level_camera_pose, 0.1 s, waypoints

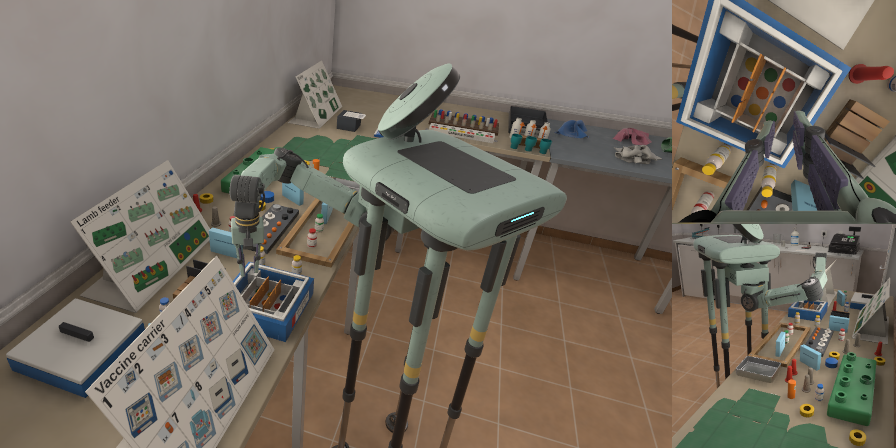R -191 822 1062, 0 100 -1, -99 0 -17, 24. Base. Camera 949, 3 53 85, 100 -7 0
R452706515500600499401500483024 B500500500

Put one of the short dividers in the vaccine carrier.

R434706522500600499422500437024 B501500500
